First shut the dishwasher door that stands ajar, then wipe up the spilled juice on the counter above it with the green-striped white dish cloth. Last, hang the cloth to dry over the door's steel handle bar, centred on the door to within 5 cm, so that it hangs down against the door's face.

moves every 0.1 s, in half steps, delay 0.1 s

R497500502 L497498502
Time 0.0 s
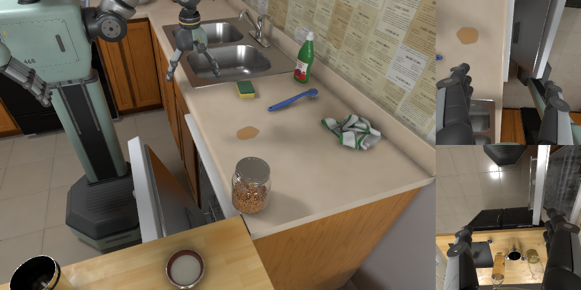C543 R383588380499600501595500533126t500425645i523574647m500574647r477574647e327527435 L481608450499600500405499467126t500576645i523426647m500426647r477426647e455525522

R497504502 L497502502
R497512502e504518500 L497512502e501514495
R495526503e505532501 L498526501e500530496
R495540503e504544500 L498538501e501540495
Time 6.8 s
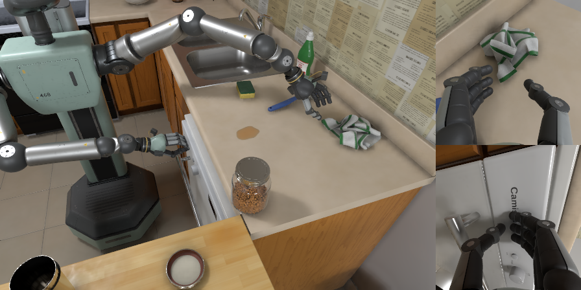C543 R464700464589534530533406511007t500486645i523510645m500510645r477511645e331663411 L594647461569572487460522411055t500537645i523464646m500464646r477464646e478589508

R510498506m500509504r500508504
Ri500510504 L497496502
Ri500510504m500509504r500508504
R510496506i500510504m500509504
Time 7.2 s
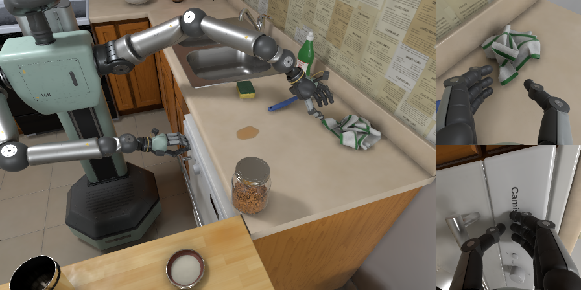C543 R465701464589535530533406511008t500486645i523511646m500511646r477512646e332663412 L595647461569571487460522411055t500537645i523464646m500464646r477464646e478590508

Rm500509503r500508503
Rm500510503r500508503
Ri500510503
hold
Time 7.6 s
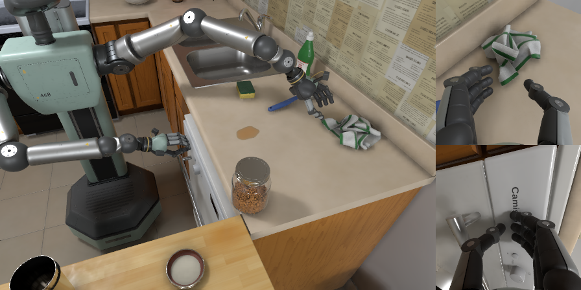C543 R465701464589535530533406511008t500486645i523512646m500512646r477512647e332663412 L595647461569571487460522411055t500537645i523464646m500464646r477464646e478590508

Ri500511503r500508503
Rm500510503r500509503
R501496502501500497500i500511504
R471498486501500495500m500510503e472504484
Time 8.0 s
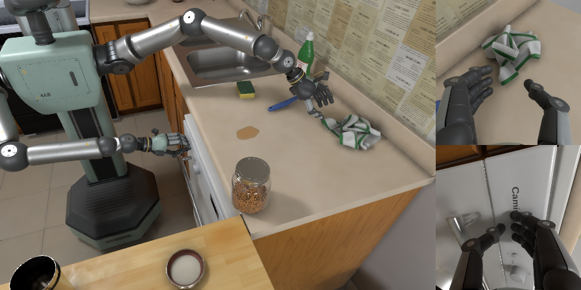C543 R465701464589535530533406511009t500486645i523512646m500512647r477512647e332663412 L595647461569571487460522411055t500537645i523464646m500464646r477464646e478590508

R438498468502500492500e437508467
R410504455504500491500i500499500m500499500r500499500e410512459
R402504452504500491500t500498500i500495497m500495498r500496498e401512464 L498494501499500498500
R401506451503500489500t500494500i500497497m500498498r500499498e395510470 L517502502498496497500
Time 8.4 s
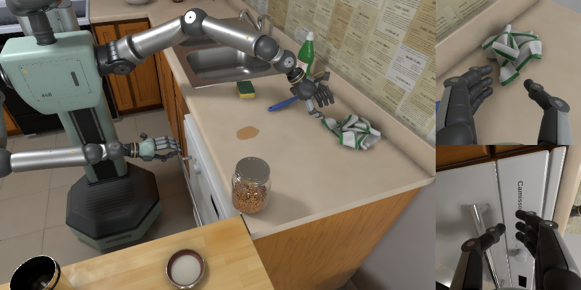C543 R448701455591528530527404509015t500486645i523519649m500519649r477518649e314665404 L596647462570571486460522411055t500537645i523464646m500464646r477464646e478590508

R403506454503498489500t500491500i500503498m500503498r500504498 L536512503497492495500
R402506452504498491500t500488500i500508499m500508499r500509499 L544518500499492494500
R403504452503500489500t500488500i500511499m500511499r500511499 L537518500499492494500
R403504454503500489500t500487500i500512500m500512500r500512500e400496495 L523520501
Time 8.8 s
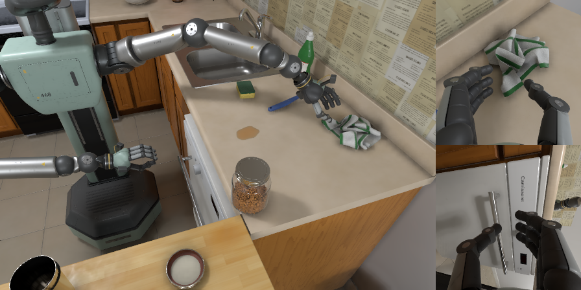C543 R427702445593520531519402507030t500475645i523524647m500524647r477524647e290667400 L604651461573568490466523409055t500537645i523464646m500464646r477464646e480598498

R403504454503498489500t500487500i500512500m500512500r500512500e404488497 L510520501499498498500
R404504453503498489500t500487500i500512500m500512500r500512500e406488505 L501522502499498498500
R405506455504500491500t500487500i500512500m500512500r500512500e409488510 L497524502
R417504460504500491500t500487500i500512500m500512500r500512500 L497524502
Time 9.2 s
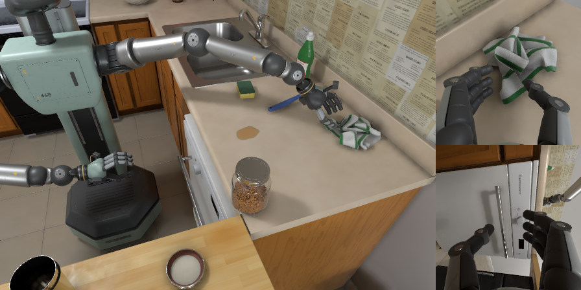C543 R409703436594514532513401504055t500463645i523536647m500536647r477536647e274665400 L606656461574567491468522408055t500537645i523464646m500464646r477464646e481602496

R438502471t500487500i500512500m500512500r500512500 L497520502
R466500485500500496500t500487500i500512500m500512500r500512500
Rt500487500i500512500m500513500r500512500
Rt500487500i500512500m500512500r500512500
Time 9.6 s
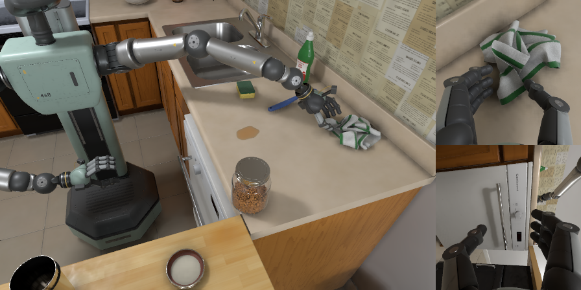C543 R398703431594509532509400503083t500449645i523550647m500550647r477550647e261663403 L606659461574567491468523408055t500537645i523464646m500464646r477464646e481604496

Rt500487500i500512500m500512500r500512500
Rt500488500i500512500m500512500r500512500
Rt500488499i500512499m500512499r500512499
R497498502t500488499i500509500m500509500r500511499 L495494503
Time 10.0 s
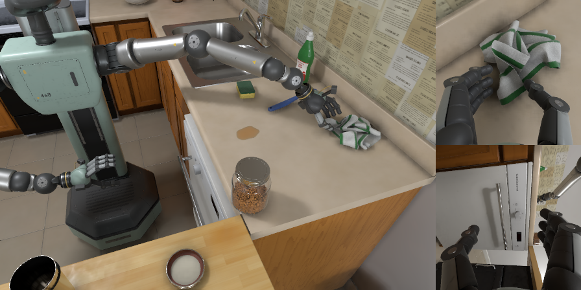C543 R398703431594509532509400503112t500435646i523565647m500565647r477565647e261663403 L606659461574567491468523408055t500537645i523464646m500464646r477464646e481604496

Rt500492500i500508500m500507500 L492494502
Rt500495500r500504500
Rt500497500i500502500m500502500 L497494502
hold
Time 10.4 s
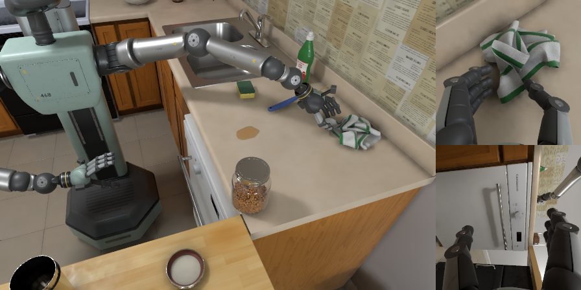C543 R398703431594509532509400503126t500426645i523574647m500574647r477574646e261663403 L606659461574567491468523408055t500537645i523464646m500464646r477464646e481603497

hold
L497498502
L497502502
L495506503
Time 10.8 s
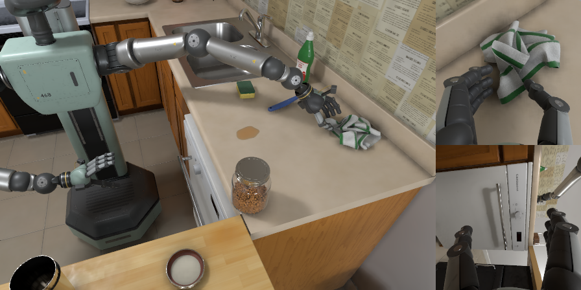C543 R398703431594509532509400503126t500424645i523574647m500574647r477574647e261663403 L606659461574567491468523408055t500537645i523464646m500464646r477464646e481603497

L495508503
L497508502
L496510500
L496510500
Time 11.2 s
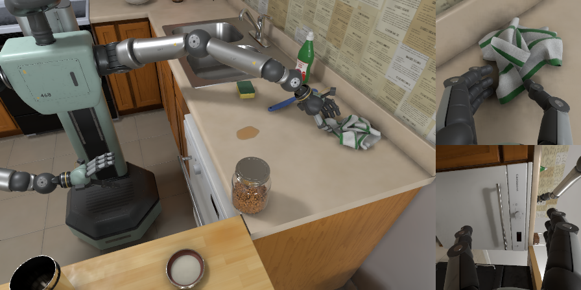C543 R398703431594509532509400503126t500424645i523574647m500574647r477574647e261663403 L606661461574567491468522408055t500537645i523464646m500464646r477464646e482604497

L497514502
L497498502500500500500
L498498504t500502500r500502500
Lt500502500
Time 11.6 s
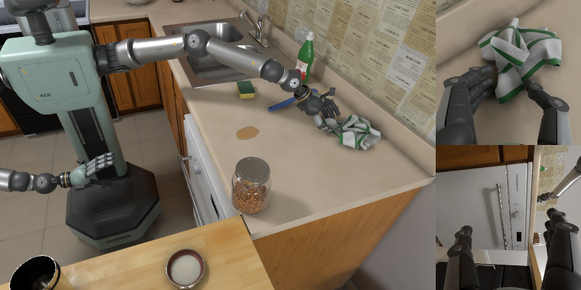C543 R398704431594509532509400503126t500424645i523574647m500574647r477574647e261663403 L606661461574566490468522408054t500536645i523464646m500464646r477464646e482604497

hold
hold
hold
L495502503
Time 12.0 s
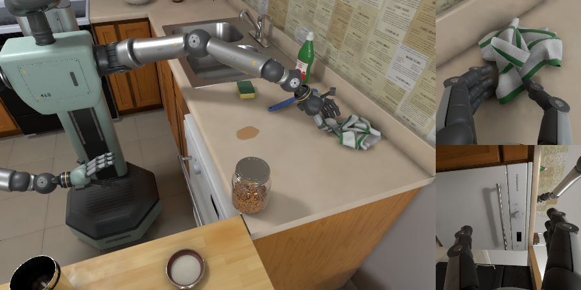C543 R398703431594509532509400503126t500424645i523574647m500574647r477574647e261663403 L606661461574566490468522408055t500537645i523464646m500464646r477464646e482604497

L495504503501500502500t500499500i500502500m500502500r500502500
Lt500495500i500505500m500505500r500505500
L497506502
Lt500495500i500505500m500505500
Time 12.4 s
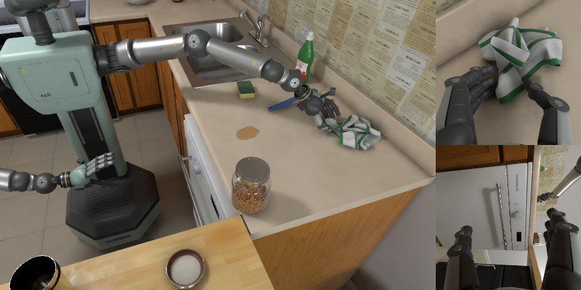C543 R398703431594509532509400503126t500424645i523574647m500574647r477574647e261663403 L606661461574567491468523408049t500534645i523468647m500468647r477465646e482604497

Lt500495500i500505500m500505500
Lt500495500i500505500m500505500
Lt500495500i500505500m500505500
Lt500495500i500505500m500505500
